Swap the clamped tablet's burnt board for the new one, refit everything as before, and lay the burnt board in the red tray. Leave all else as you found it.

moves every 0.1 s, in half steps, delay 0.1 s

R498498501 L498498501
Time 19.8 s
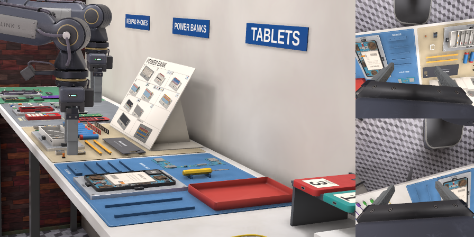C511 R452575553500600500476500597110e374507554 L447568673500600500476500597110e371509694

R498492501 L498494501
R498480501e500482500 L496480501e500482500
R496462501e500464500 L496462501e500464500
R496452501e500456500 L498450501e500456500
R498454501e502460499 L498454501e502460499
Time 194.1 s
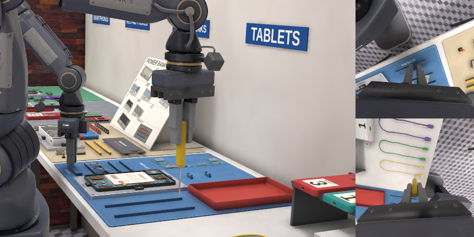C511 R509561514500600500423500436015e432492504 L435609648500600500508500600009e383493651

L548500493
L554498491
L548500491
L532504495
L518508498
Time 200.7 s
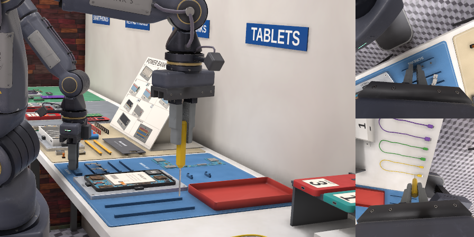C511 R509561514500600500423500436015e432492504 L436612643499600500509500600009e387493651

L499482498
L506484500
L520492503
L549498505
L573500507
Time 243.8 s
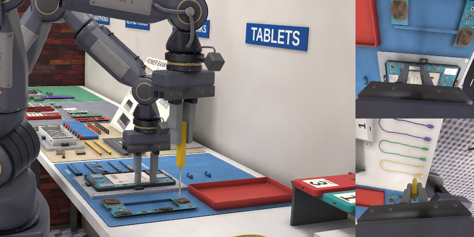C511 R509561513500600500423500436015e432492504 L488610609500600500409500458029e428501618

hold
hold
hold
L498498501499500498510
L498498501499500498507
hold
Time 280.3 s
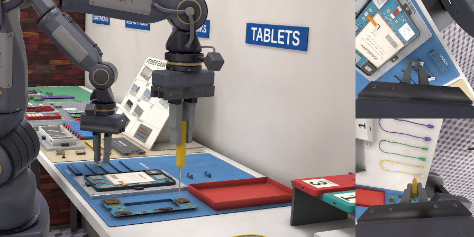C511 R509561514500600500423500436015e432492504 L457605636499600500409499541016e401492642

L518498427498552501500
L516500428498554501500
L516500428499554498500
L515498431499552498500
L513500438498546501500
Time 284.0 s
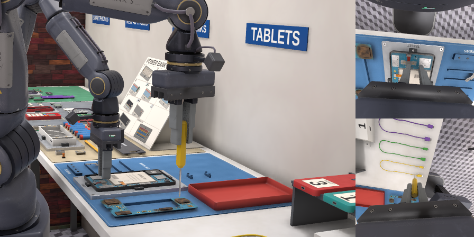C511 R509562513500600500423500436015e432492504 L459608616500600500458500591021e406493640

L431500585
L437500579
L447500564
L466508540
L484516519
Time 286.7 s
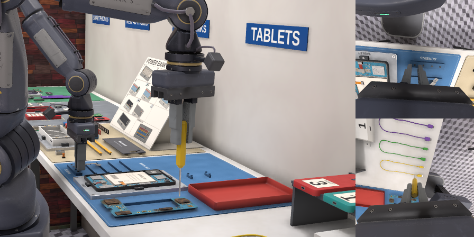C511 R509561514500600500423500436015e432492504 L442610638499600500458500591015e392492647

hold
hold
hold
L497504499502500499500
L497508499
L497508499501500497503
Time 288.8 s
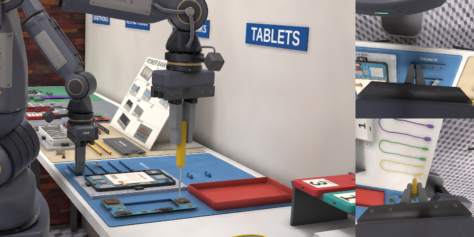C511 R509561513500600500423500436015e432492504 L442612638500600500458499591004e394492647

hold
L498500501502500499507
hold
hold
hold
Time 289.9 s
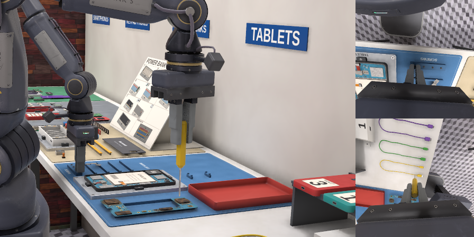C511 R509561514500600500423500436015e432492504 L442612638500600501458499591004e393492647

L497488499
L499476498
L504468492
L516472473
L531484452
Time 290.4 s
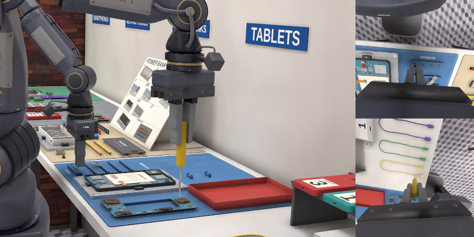C511 R509561514500600500423500436015e432492504 L442606636500600501458499591004e389492647

L546494434
L552498421
L555500418497500499500
L555500418
L548500427
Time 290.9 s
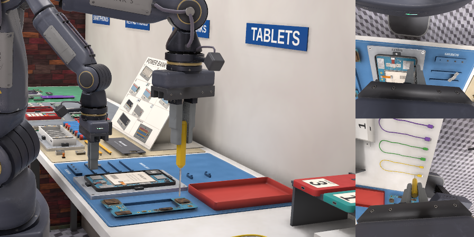C511 R509561513500600500423500436015e432492504 L456605616499600501458499591004e406493638

L539500439
L524508461
L511514483
L502510495
hold
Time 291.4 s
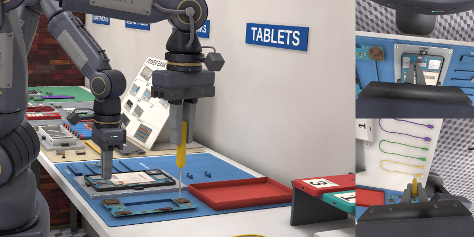C511 R509561513500600500423500436015e432492504 L464607605500600500458499591004e415495633

hold
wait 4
L497500503
hold
L496498501
hold
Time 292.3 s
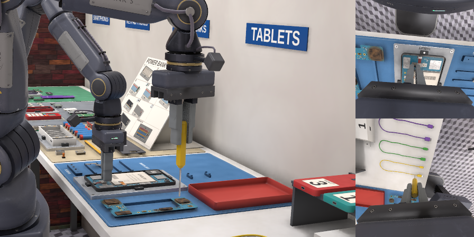C511 R509561513500600500423500436015e432492504 L464607605500600500458500591004e414495633

hold
L498502501
L498506501
L498506501
L498504501
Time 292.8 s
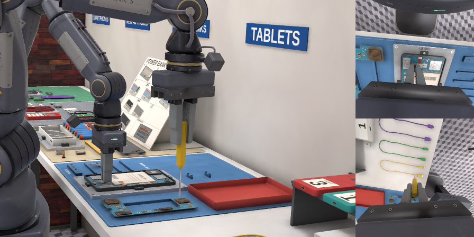C511 R509561513500600500423500436015e432492504 L464608605500600500458500591004e415495633

L498502501
hold
hold
L497502499
L497504499
hold
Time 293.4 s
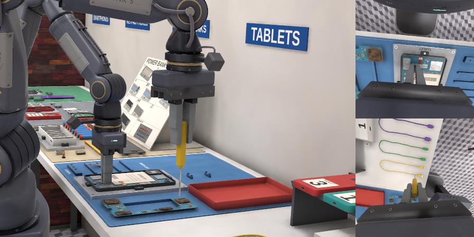C511 R509561513500600500423500436015e432492504 L464609605500600500458500591004e416495632

hold
hold
L498500501500500500510
L498500501500500500505
hold
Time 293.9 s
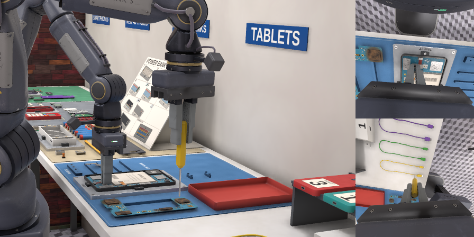C511 R509561513500600500423500436015e432492504 L464609605500600500458500591014e416495632

hold
L497500503500500500497
L498500501
L498500501
hold
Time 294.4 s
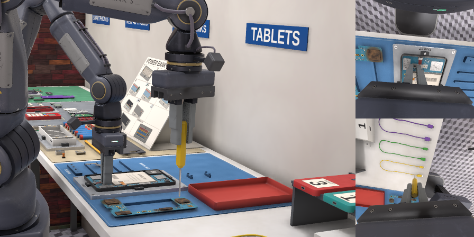C511 R509561513500600500423500436015e432492504 L464609605500600500458499591011e416495632

hold
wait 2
L498492501
L497484503500500500503
L491486510500500500503
L482494521500500500503
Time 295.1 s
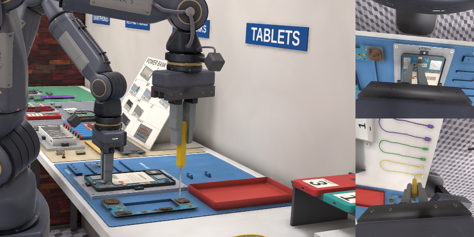C511 R509561513500600500423500436015e432492504 L463607606499600500457499590014e414495633

L467500549500500500497
L452500573
L443498583
L441498588
L441500588
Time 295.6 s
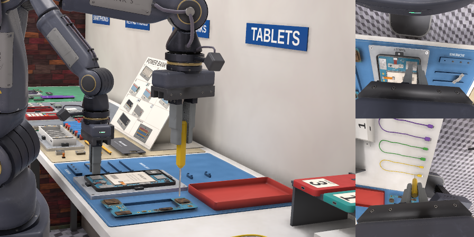C511 R509561513500600500423500436015e432492504 L451607624500600500457500591011e400492643

L442500585
L447500577
L455502563500500500503
L473512538
L488520515
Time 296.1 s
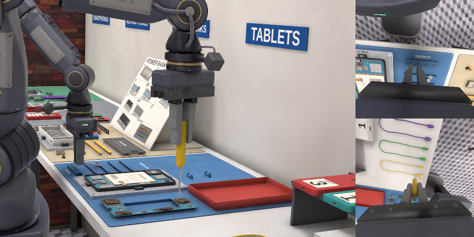C511 R509561514500600500423500436015e432492504 L439609642500600500458500591013e387492648

L496514506502500499497
hold
L497498499500500500500
hold
L500500500
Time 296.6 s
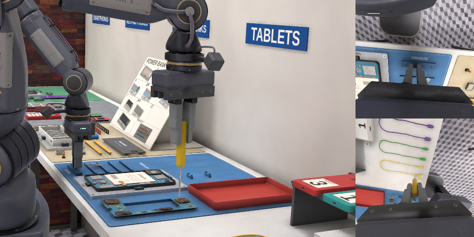C511 R509561514500600500423500436015e432492504 L439610643500600500458500591010e388492649

hold
hold
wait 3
L497506499
L497510499
L498508501
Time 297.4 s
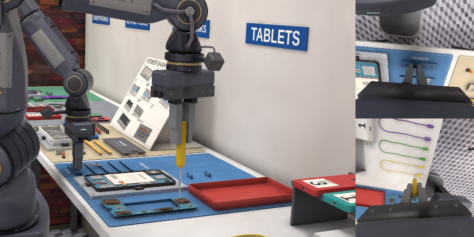C511 R509561514500600500423500436015e432492504 L439612643500600500458500591010e390492649

hold
hold
L497500499502500499497
hold
hold
hold
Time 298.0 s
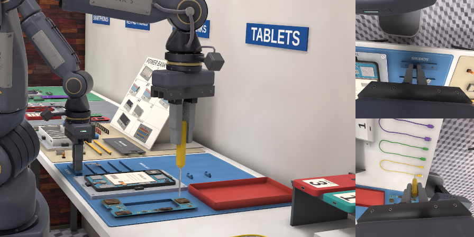C511 R509561514500600500423500436015e432492504 L439612643500600501458499591009e390492649

hold
L498500501500500500497
hold
hold
L498500501499500498507
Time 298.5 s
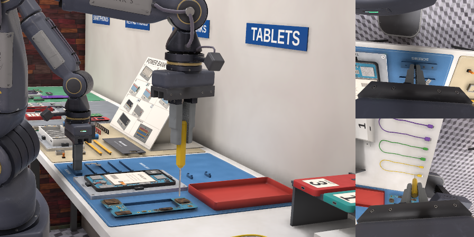C511 R509561513500600500423500436015e432492504 L439612643500600501458499591004e391492649

hold
L498500501500500500500
hold
hold
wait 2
L497496499
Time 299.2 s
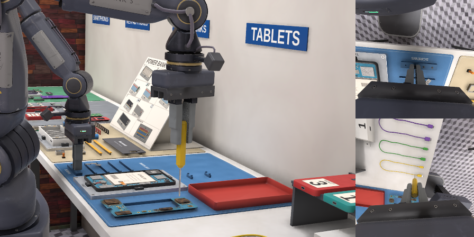C511 R509561514500600500423500436015e432492504 L439612643500600500458500591004e390492649

L497494499
L497492499
L497490499
L499478498
L504466494
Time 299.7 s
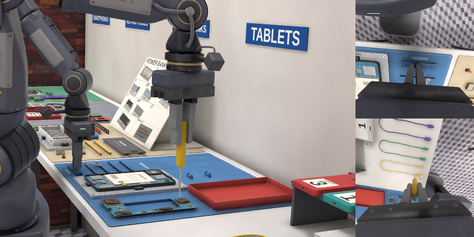C511 R509561514500600500423500436015e432492504 L439609643500600500458500591004e387492648

L516472475
L531484450
L545494432
L553498423
L553500419
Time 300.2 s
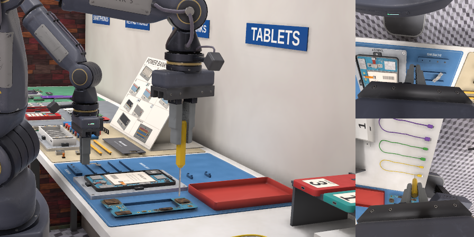C511 R509561514500600500423500436015e432492504 L449605629500600501458499591004e395492645

L554500416
L548500427
L540500441
L525508463
L510514481
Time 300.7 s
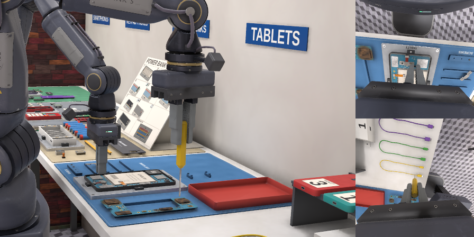C511 R509561513500600500423500436015e432492504 L461606611500600501458499591004e410494637

L502510495
hold
hold
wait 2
L498502501
L499506503
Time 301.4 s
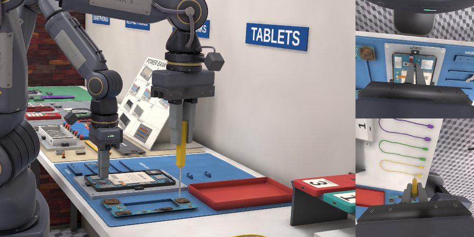C511 R509561513500600500423500436015e432492504 L461608610500600500458500591004e412494636

L497506503498500501500
L497504503
hold
hold
hold
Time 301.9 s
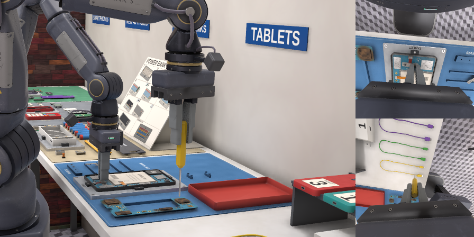C511 R509561513500600500423500436015e432492504 L461609611500600500458500591004e412495637

L498500501
L498502501
hold
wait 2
L498496501
hold
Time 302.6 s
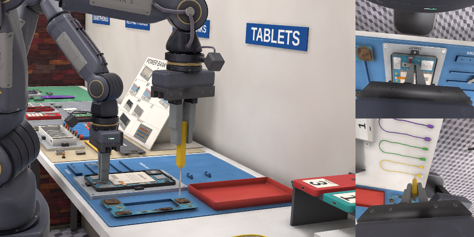C511 R509561513500600500423500436015e432492504 L461609611500600500458500591005e413495637

L497496499
hold
L497500499
L498502501
hold
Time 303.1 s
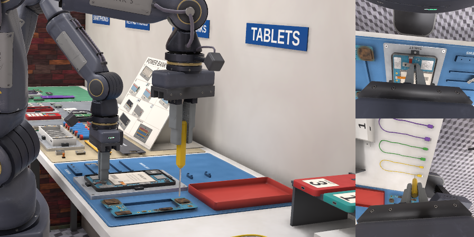C511 R509561513500600500423500436015e432492504 L461609610500600500458500591004e413495636

L496502501
hold
hold
hold
L498500501500500500510
L498498501500500500505
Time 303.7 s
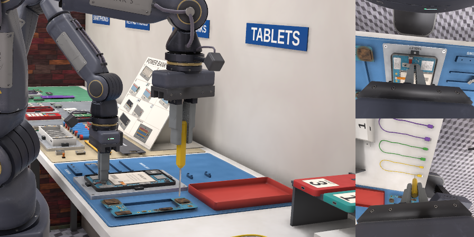C511 R509561513500600500423500436015e432492504 L461609611500600500458500591004e413495636

hold
hold
L498500501
hold
hold
hold
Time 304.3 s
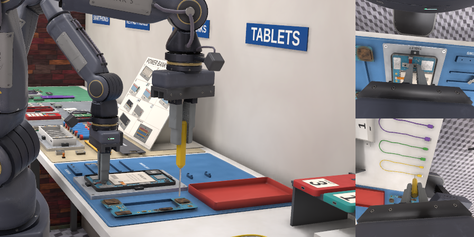C511 R509561513500600500423500436015e432492504 L461609611500600500458500591009e413495636

L498490501500500500512
L496480501
L495484508500496500500
L493492522500488500500
L486496548500472500500
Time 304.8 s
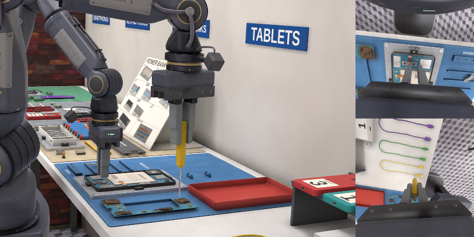C511 R509561513500600500423500436015e432492504 L461606613499600500454500589021e410494638

L479498572500456500500
L476500586500448500500
L474500591502446499500
L473500593502444499500
L474498591500444500500
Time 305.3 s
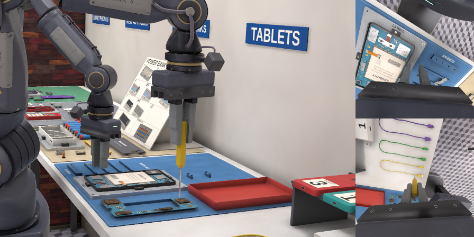C511 R509561513500600500423500436015e432492504 L455606635500600500418500558021e400492644

L473498593500444500500
L474500591502446499500
L478502580502452499500
L483504564500462500500
L487512539501476502500
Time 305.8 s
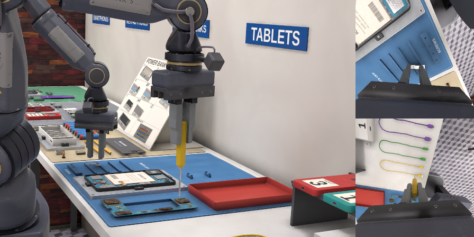C511 R509561514500600500423500436015e432492504 L449607658500600499401500513021e395493648

L493520515503490501500
L497514503
L498504501500500500500
hold
hold
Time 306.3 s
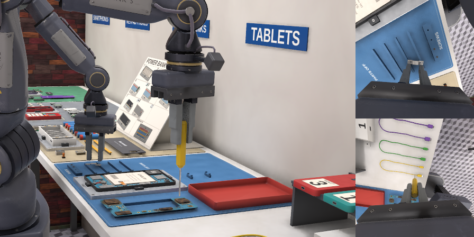C511 R509561514500600500423500436015e432492504 L448610660499600500400499509021e397493649

hold
hold
hold
L499500498
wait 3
L496504501499500498500
L494508502
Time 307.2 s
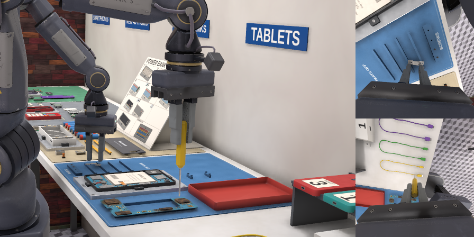C511 R509561514500600500423500436015e432492504 L448611660500600500400500509021e397493649

L494508502
L496506500
hold
hold
hold
L500500500502500499497
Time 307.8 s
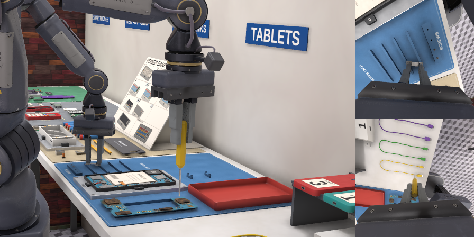C511 R509561514500600500423500436015e432492504 L448612660500600500400500509021e398494649

hold
L500500500
L500498500499500498497
hold
L498498501500500500497
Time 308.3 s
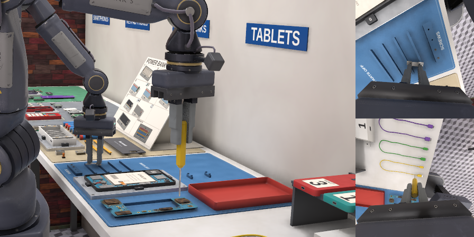C511 R509561514500600500423500436015e432492504 L448612661501600500400501509016e398494649

hold
hold
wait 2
L497490499
L499480496
L505470485500496500500
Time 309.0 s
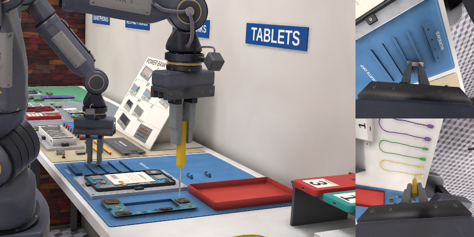C511 R509561514500600500423500436015e432492504 L448611660500600500400500509016e396493649

L514466467500492500500
L527478441500484500500
L536494419498478501500
L544500405498474501500
L546498404500474500500
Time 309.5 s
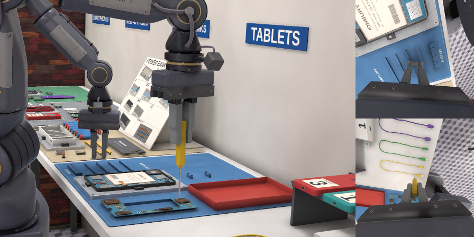C511 R509561514500600500423500436015e432492504 L455606646500600500400500495016e400492642

L545498402500472500500
L545498402499472498500
L544500405499474498500
L544500405499474498500
L540500413500476500500e538512454
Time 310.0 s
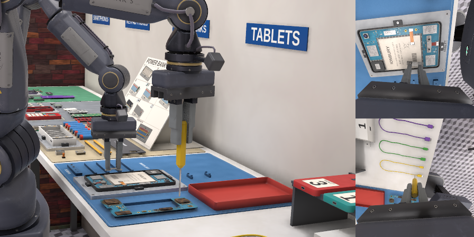C511 R509561513500600500423500436015e432492504 L468606619500600500405500470016e413494628

L532500431498480501500e531512463
L519510454497486499500e526510471
L506520483
L500514496
hold
